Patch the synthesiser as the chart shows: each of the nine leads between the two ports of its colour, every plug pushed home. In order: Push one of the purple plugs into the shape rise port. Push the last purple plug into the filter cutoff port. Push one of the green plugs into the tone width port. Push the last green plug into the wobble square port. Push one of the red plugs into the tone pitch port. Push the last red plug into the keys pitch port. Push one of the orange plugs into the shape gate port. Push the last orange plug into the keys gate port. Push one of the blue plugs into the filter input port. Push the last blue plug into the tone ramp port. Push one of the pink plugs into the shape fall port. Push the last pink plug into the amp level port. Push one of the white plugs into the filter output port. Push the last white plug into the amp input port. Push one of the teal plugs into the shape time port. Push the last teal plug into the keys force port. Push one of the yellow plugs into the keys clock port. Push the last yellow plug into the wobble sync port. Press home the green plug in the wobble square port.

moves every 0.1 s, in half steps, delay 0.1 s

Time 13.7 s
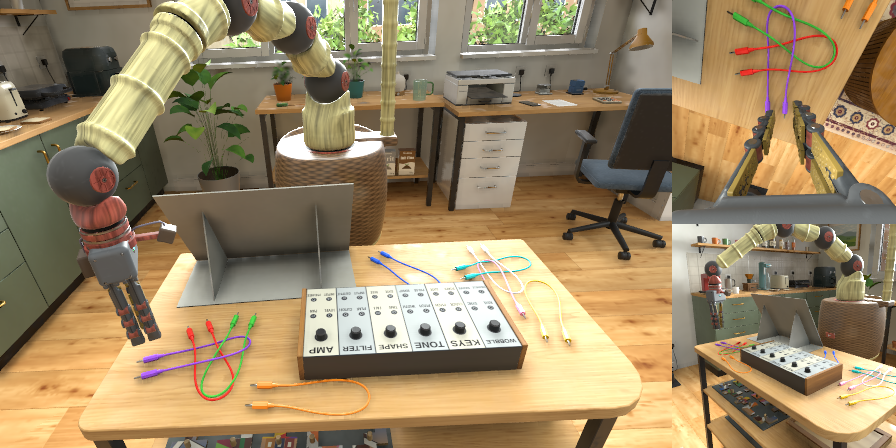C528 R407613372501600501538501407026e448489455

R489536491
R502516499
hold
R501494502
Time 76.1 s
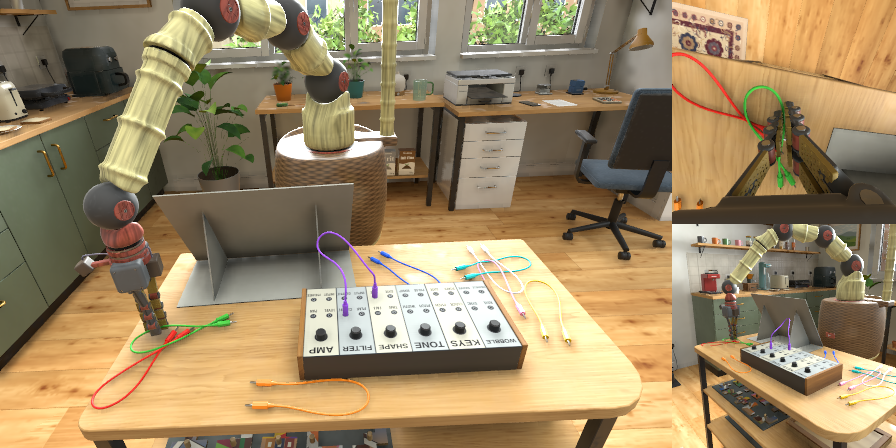C528 R397633398500600500476500597002e439490462

R506422495
R509426492502504499500
R516432481502508499500
R524444469500512500500
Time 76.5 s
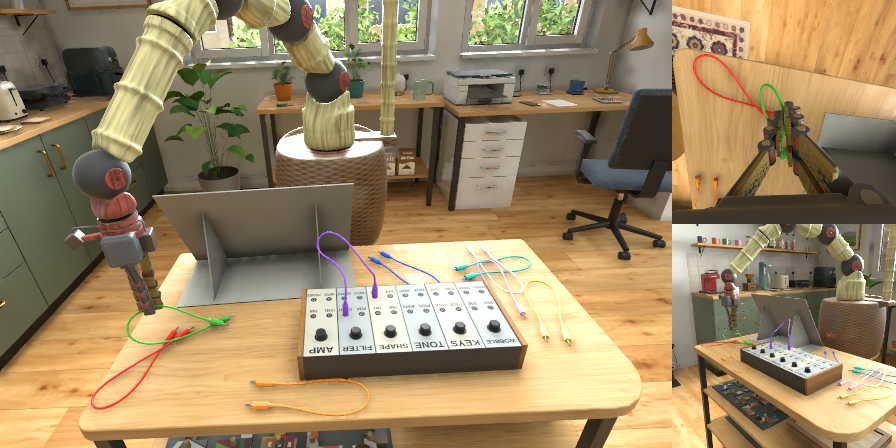C528 R398618397500600500478500597002e442481465

R532472457501516502500
R540502451501520502500
R540526451500520500500
R536538456497516500500
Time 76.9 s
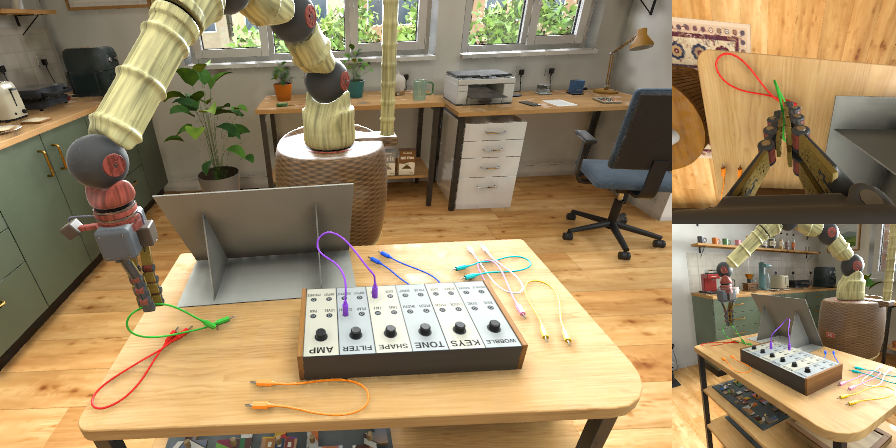C528 R404612388500600501489499599002e446481462

R528550468497514500500
R520556478498510501500
R512552490
R506542498497502500500
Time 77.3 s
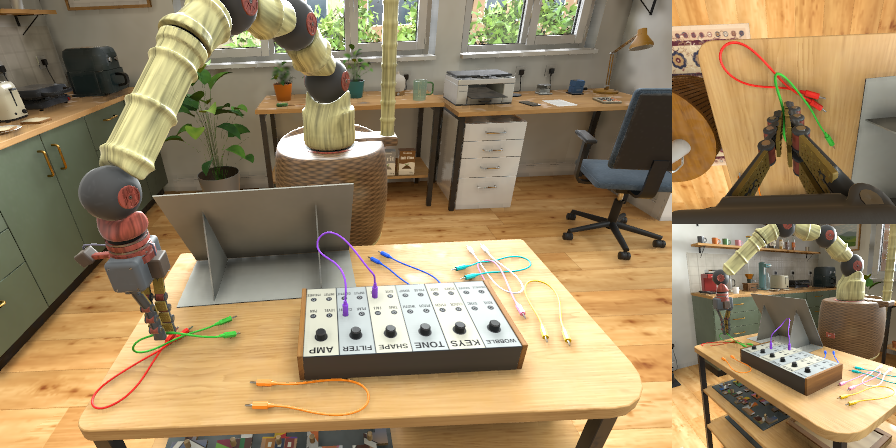C528 R410623380500600501500499600002e448490455

R503520503
R501504504
hold
hold
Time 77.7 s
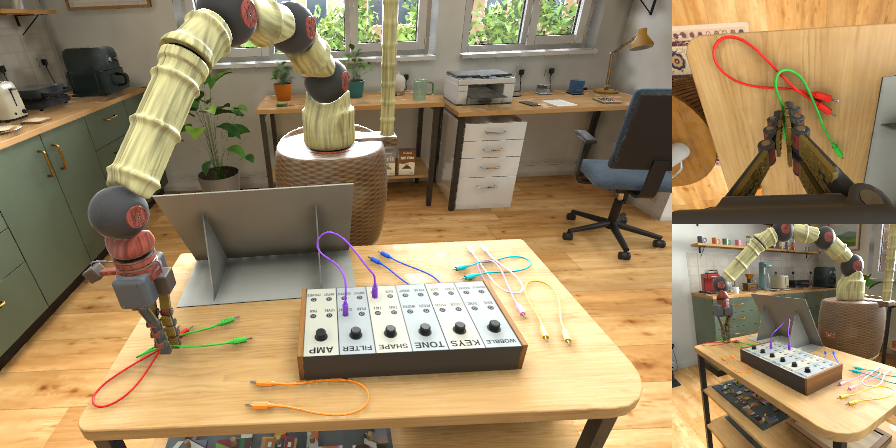C528 R411629380500600500500500600002e447493454

R503496500500500500534
hold
R501496502
hold
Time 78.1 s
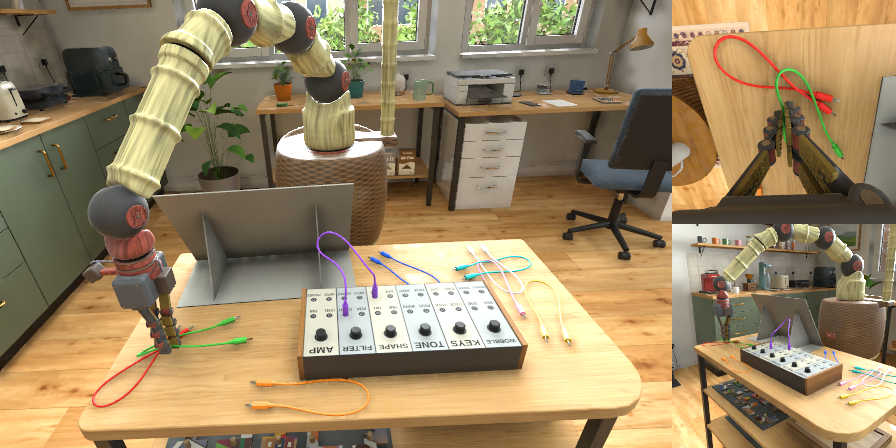C528 R411629379500600500500500600002e447494454

hold
hold
hold
hold
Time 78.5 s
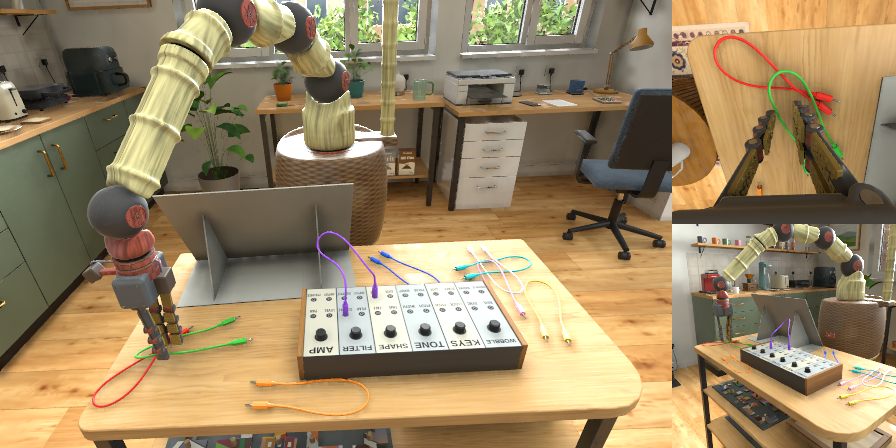C528 R411629380500600500500500600030e447494454

hold
hold
hold
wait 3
R515492503500500500490
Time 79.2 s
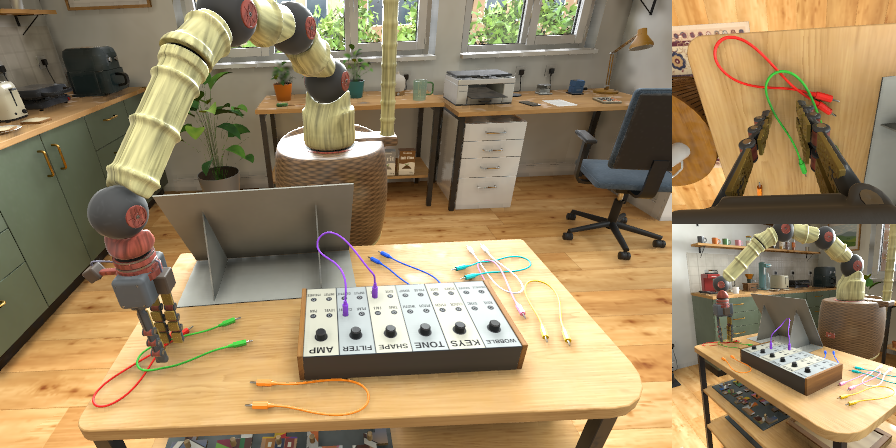C528 R411629380500600500500500600036e447494454

R530488501
R551480501
R567476501
R581468503
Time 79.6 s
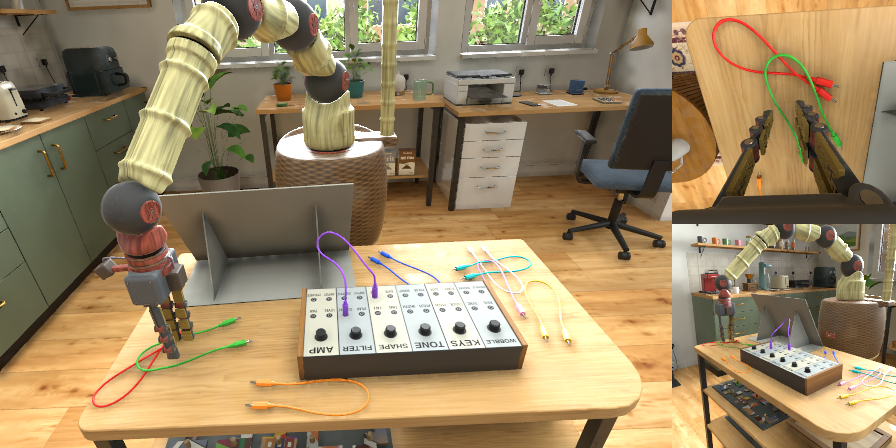C528 R418627379500600500500500600029e451491454

R586466503
R584464503
R574468503
R554476502
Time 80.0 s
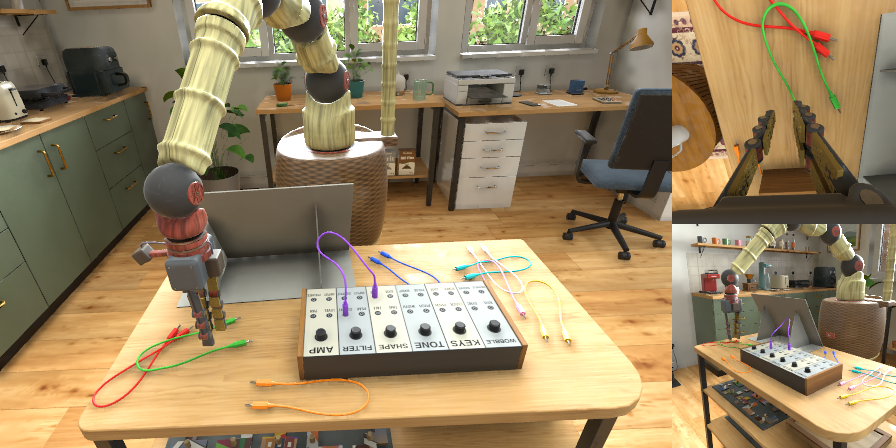C528 R433621380500600499500501600026e460483455

R537482500
R520490502502500499500
hold
hold
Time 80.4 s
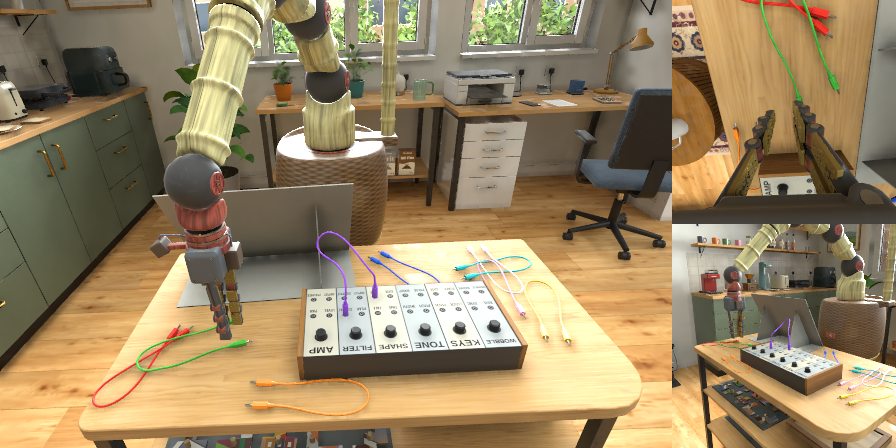C528 R442618379500600500500500600026e465479456

hold
R499492511500488500500
R498488523500476500500
R497490537500462500500
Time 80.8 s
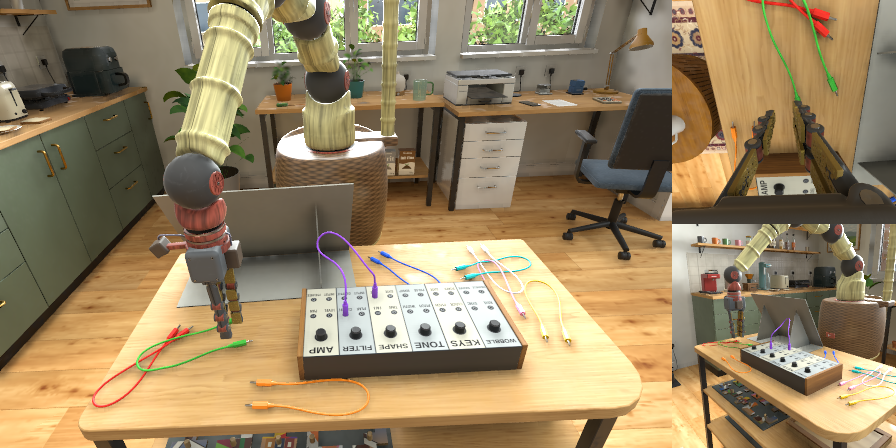C528 R442617381500600500495500600026e465479456

R498496544500454500500
R499510533500466500500
R500520516500484500500
R501518504
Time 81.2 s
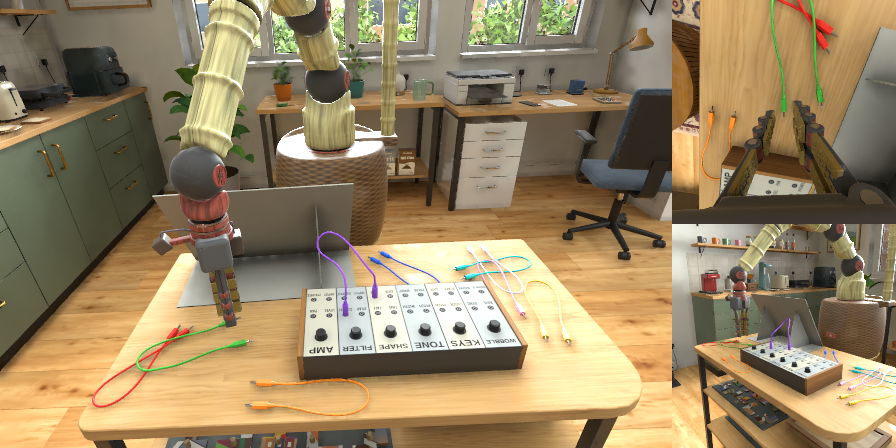C528 R441618388500600500470500595026e465475460

hold
R500496503
hold
hold
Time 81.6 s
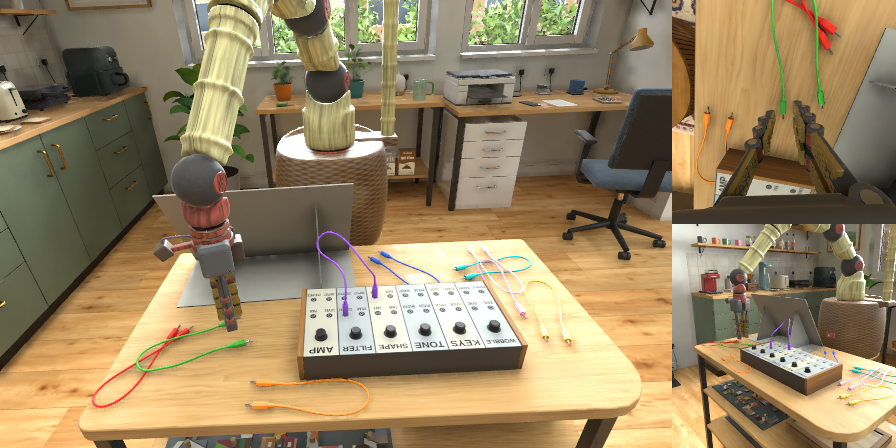C528 R441620388500600500469500595026e464477459

hold
R500508500500502500500
R499520498500504500500
R499536498500506500500
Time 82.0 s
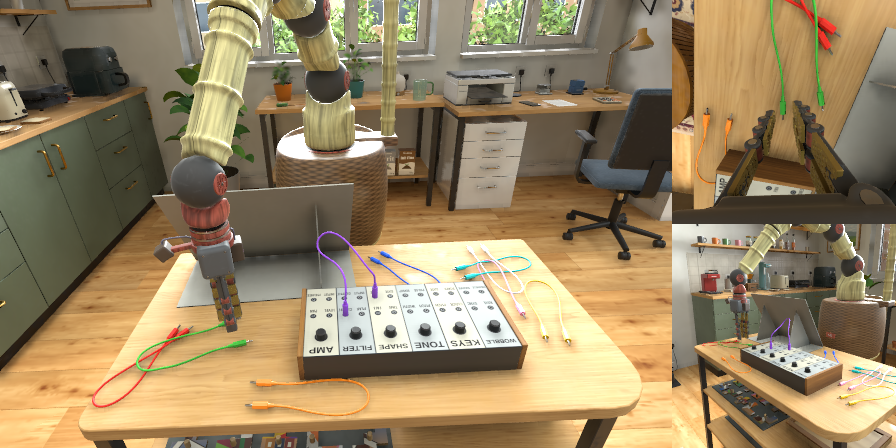C528 R441622388500600500470500595026e464477459

R497544497500506500500
R497548500500504500500
R497542500498502501500
R500532503498502501500
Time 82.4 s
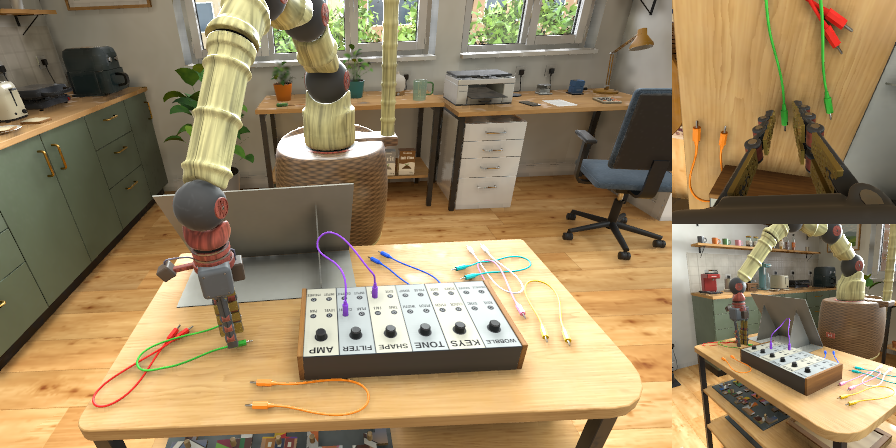C528 R440630387500600501473499596026e462484455

R503524503
R503512503
hold
hold
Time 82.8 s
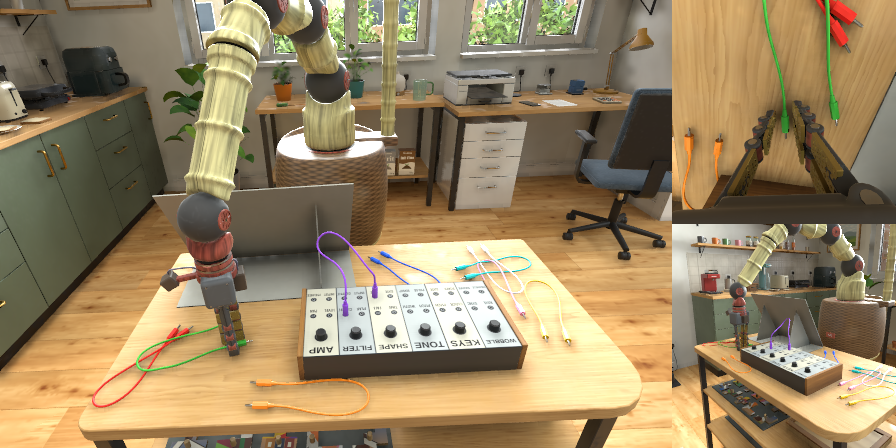C528 R440636387500600500474500596026e462488453

hold
R503500503500500500481
hold
hold
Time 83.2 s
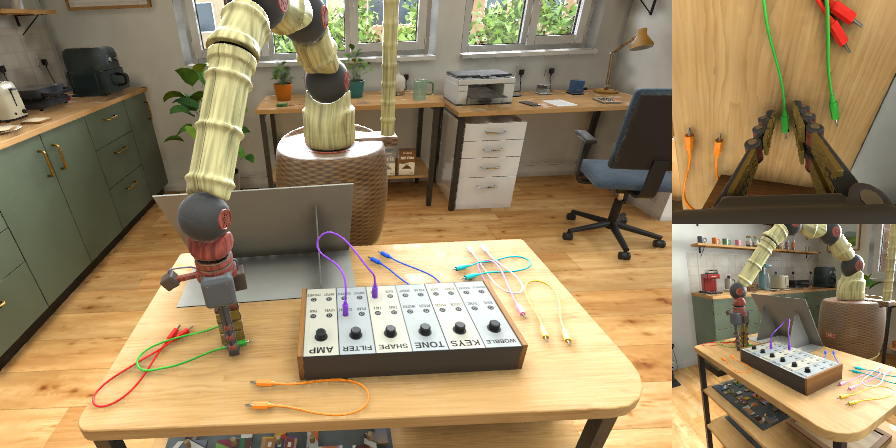C528 R440636387500600500474500596026e462488453

hold
R501500504
hold
hold
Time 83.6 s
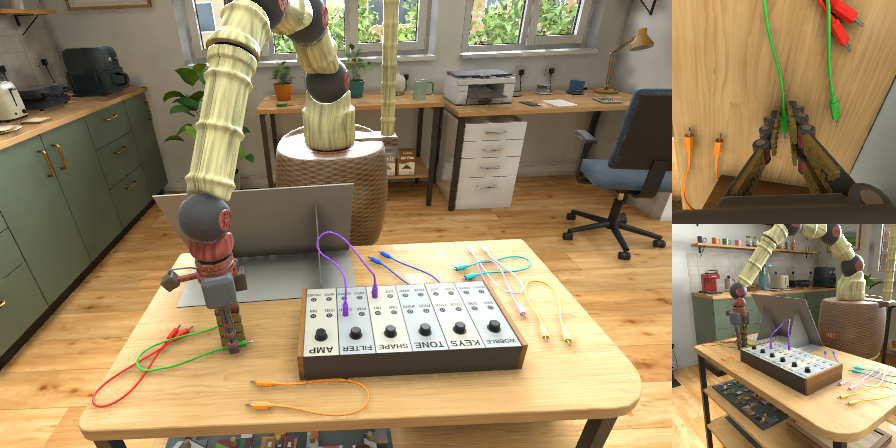C528 R440636386500600500474500596011e462488453

hold
hold
R503498503500500500504
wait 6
R500480503
R503458503
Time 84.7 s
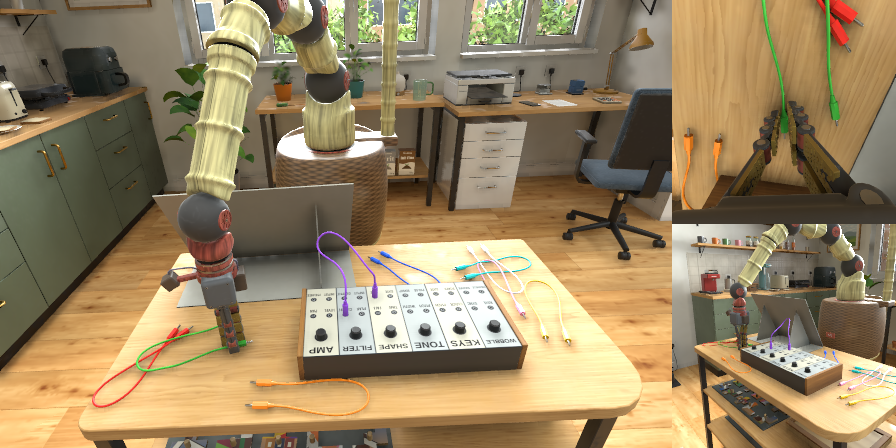C528 R440636387500600500474500596011e462488453

R508426506
R519410516501502504500
R536400527498506510500
R555404540499510514500
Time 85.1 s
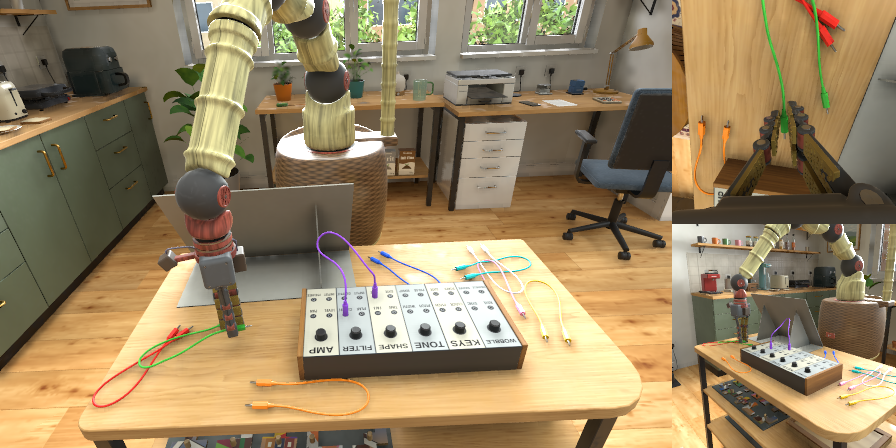C528 R441624388499600499474500597011e465478458

R570408548499512517500
R575410552500512518500
R578410549499512517500
R580408539499512514500
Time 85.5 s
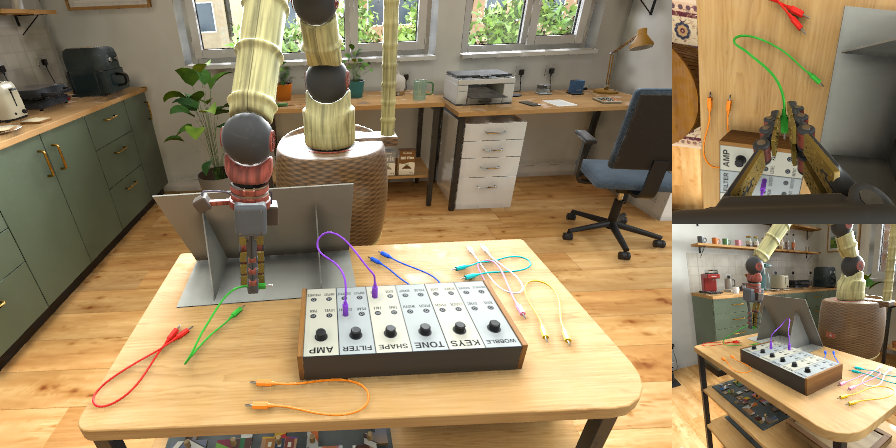C528 R454605397487599497482500598011e477461471

R580406524501514510500
R579404507503514503500
R575406484503512497500
R574412464502510493500
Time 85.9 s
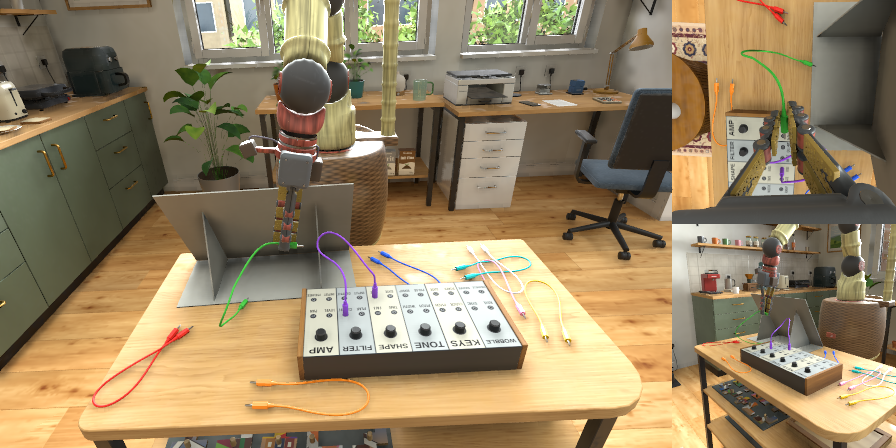C528 R471586403479598497491501600011e489449484

R582428452502508499500
R591446447501506507500
R604470446501504523500
R611490451498502535500
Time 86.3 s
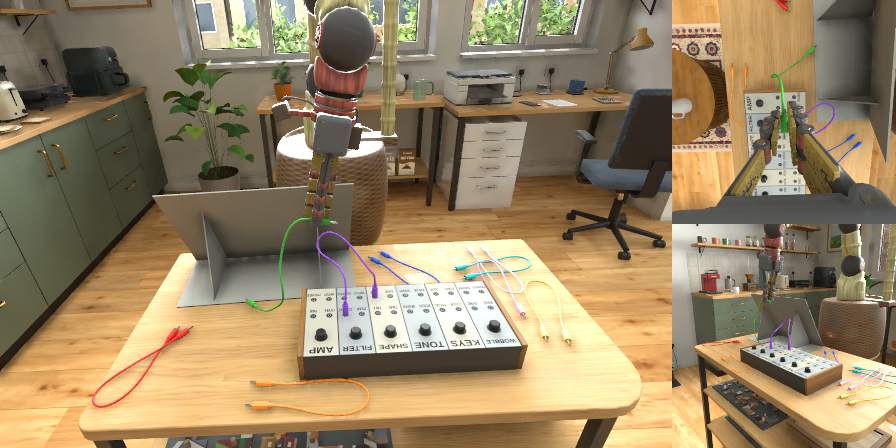C528 R489571394479598500497500600011e496448484

R614516461499500548500
R610532472498500557500
R600556491497500565500
R589572509496498569500
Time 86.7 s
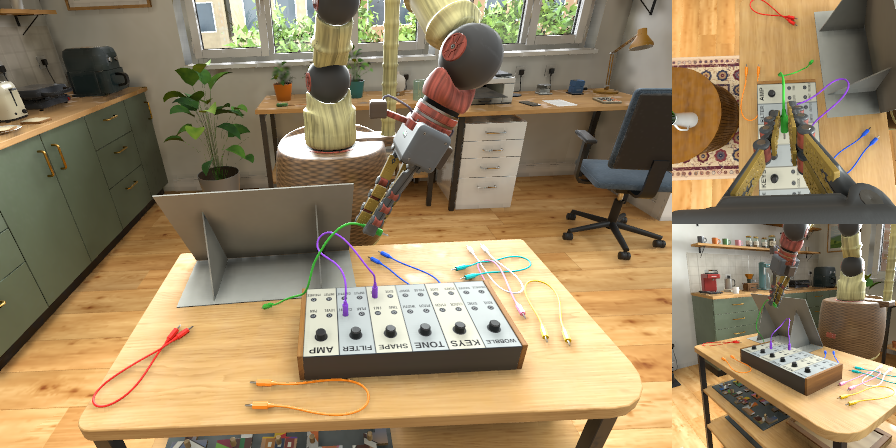C528 R512573385449586501499499600011e517460471

R570586527497498568500
R551590536499498561500
R526592531499498545500
R510588521499498530500
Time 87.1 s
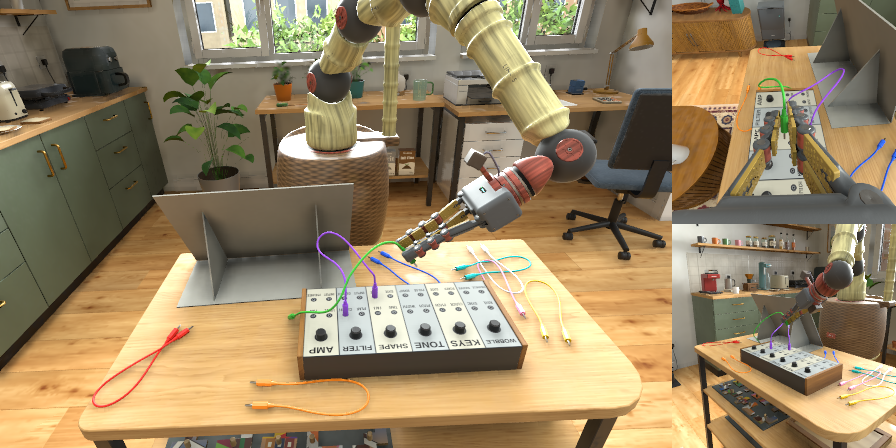C528 R528590389416554500499499600011e542488461

R498578513499498517500
R491568508
R488554505500500503500
R490540503500500500500
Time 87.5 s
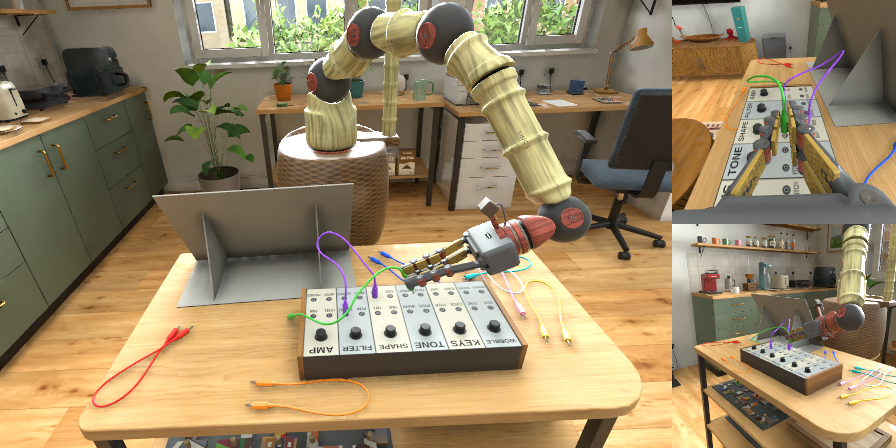C528 R529607392408540499498500600011e549507457

R494522502
hold
R497498503
hold
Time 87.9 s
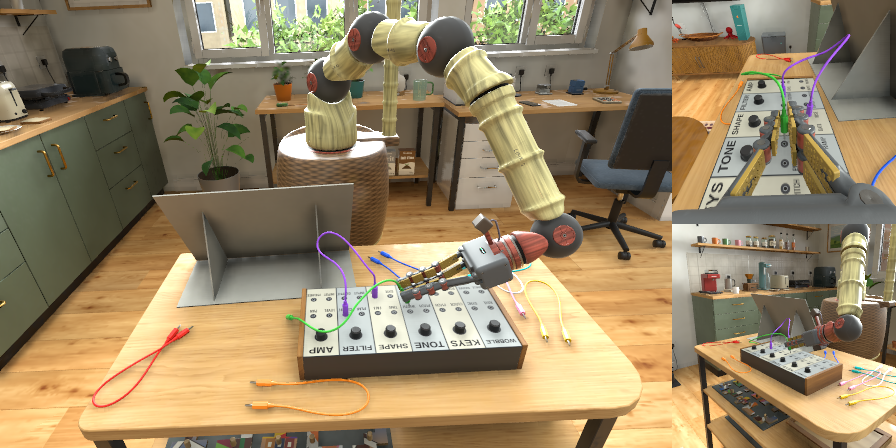C528 R528613392408540499498500600011e550511456

hold
R498496501
R496496501
hold
hold
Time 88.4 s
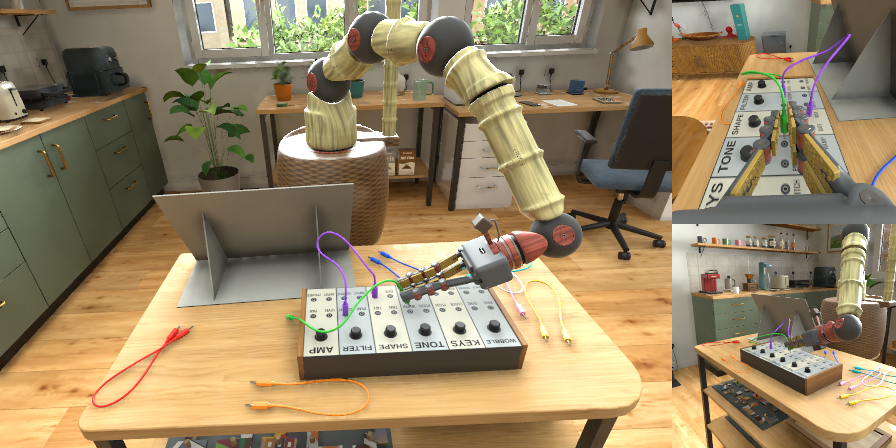C528 R528613392408540499498500600011e550511456

hold
R498502501
R497510500
R497512500
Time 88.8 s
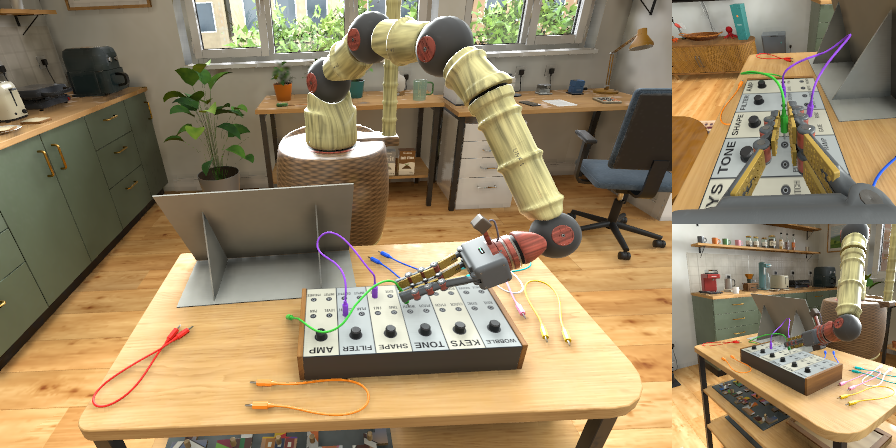C528 R528614392408540499498500600011e550511456

R497510503
R498504504
hold
hold
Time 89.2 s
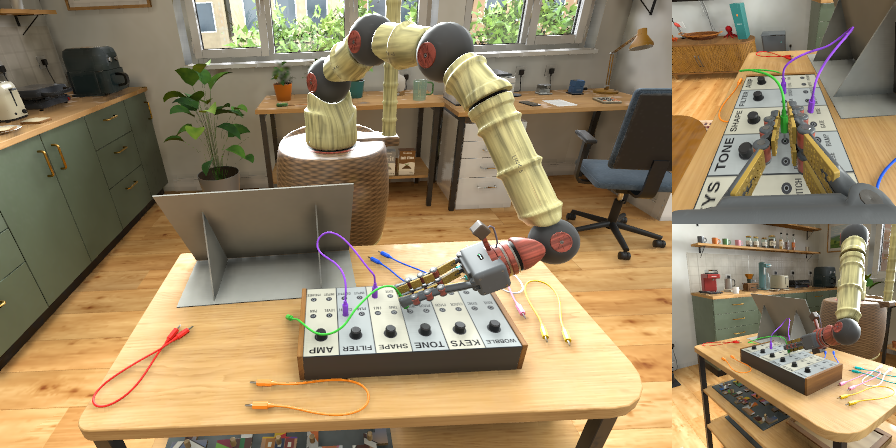C528 R527616392408540499498500600011e550514455

R498498501
hold
R500500500
R501504502
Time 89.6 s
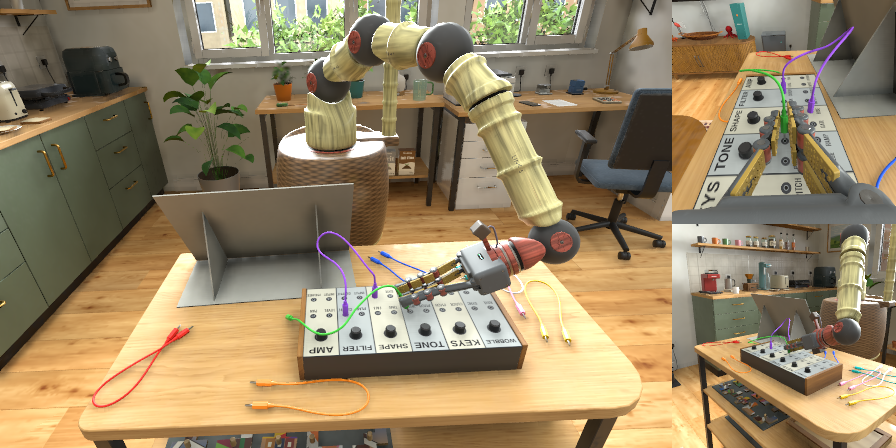C528 R528616392408540499498500600011e550514455

hold
R501506502
R504508502499500493500
R506508500500500487500
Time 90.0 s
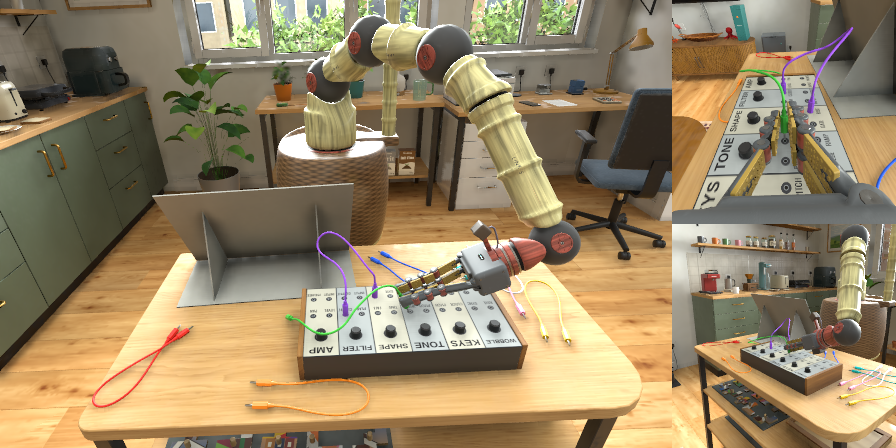C528 R528616392408539499499500600011e550515455

R507506502500500479500
R506506500500500469500
R504504502499500464500
R504498502500500466500
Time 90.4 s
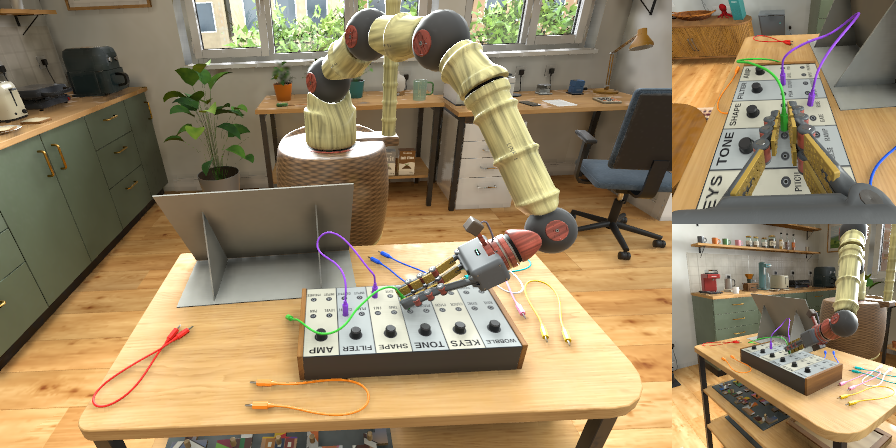C528 R528617392413550499499499600011e548509456

R507498502500500466500
R508498501500500466500
R508500501499500464500
R507502502499500464500
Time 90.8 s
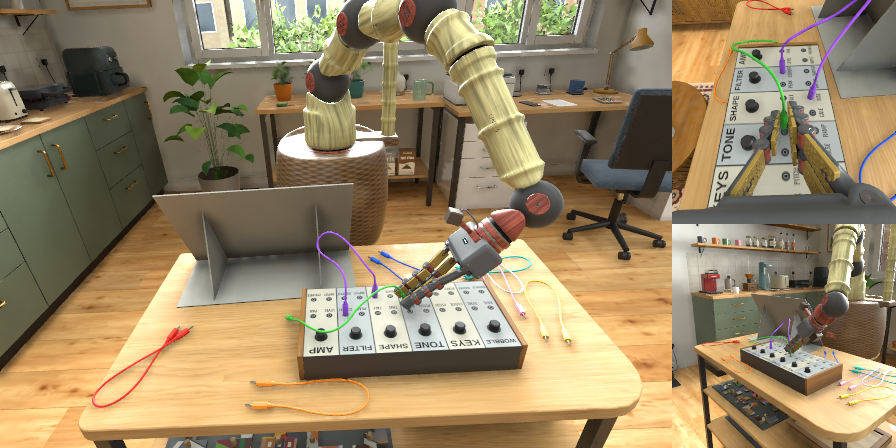C528 R528617392429570499498500600011e541496458

R501502502500500466500
R498502501500500466500
R497498503502502465500
R497496503501500467500
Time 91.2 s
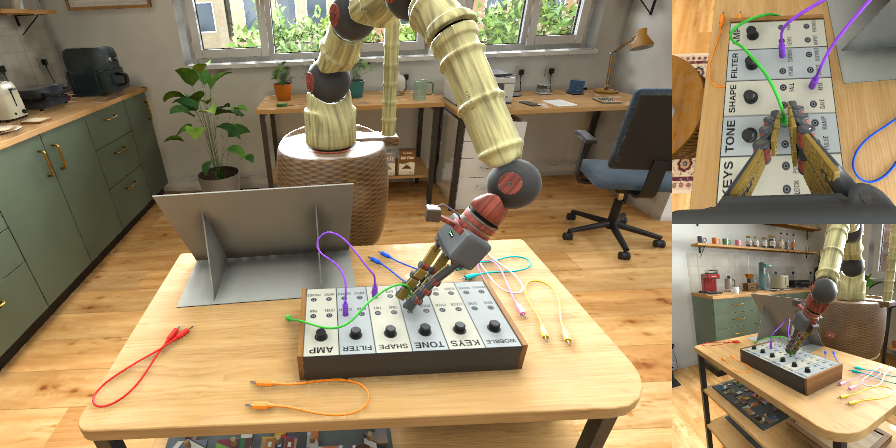C528 R529617391447585499498500600011e534486460

R498496504500500479500
hold
hold
hold
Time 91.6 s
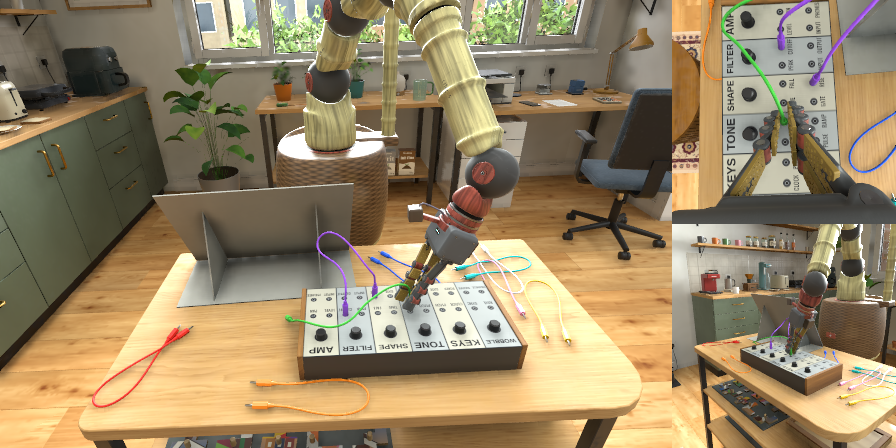C528 R529617391458591499499500600011e528480461

R500496503
hold
hold
R500498503500500500500
R500502503500500503500
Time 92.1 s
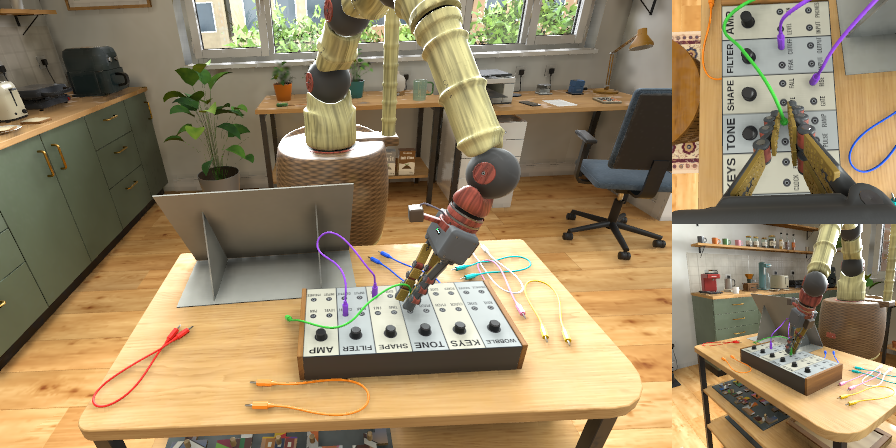C528 R529617391458591499499500600011e528480461

R500508503500500506500
R500512503
R498512504501500502500
R497512503501500502500
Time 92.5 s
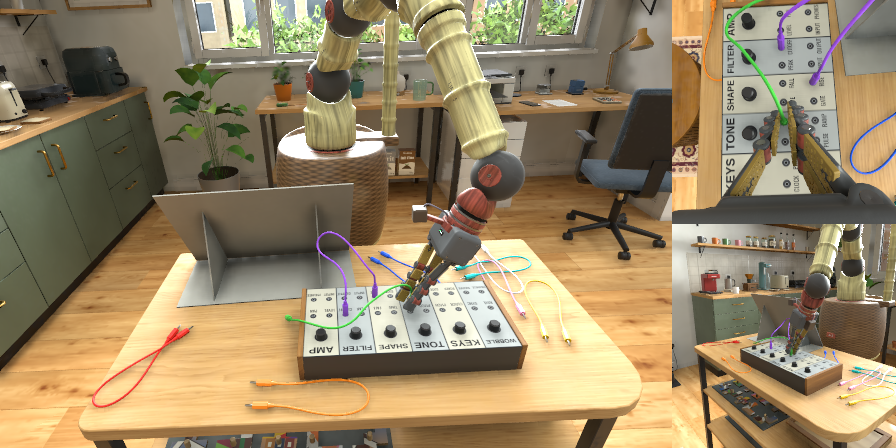C528 R529618391455589499499500600011e529482460

R497514503500500503500
R498514504500500503500
R498508504500500503500
R498510504500500503500
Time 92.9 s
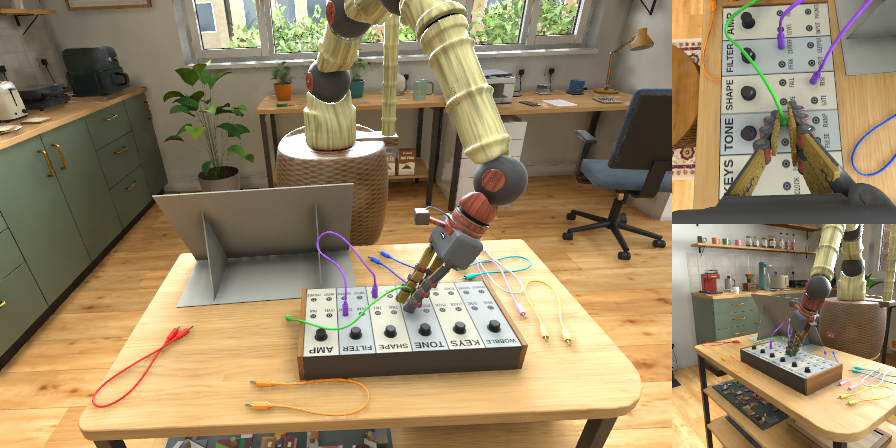C528 R529619391453588499499500600011e530484460

R498512504500500503500
hold
hold
R495504504500500500510
